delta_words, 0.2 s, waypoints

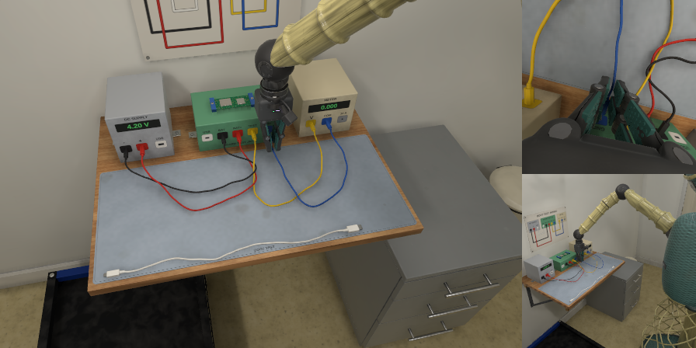R 35 698 733, 0 100 0, -98 0 -22, 10. Camera 755, 1 75 66, 100 -1 0

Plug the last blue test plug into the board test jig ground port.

R left 2 away 10 tipaway 0 close 10
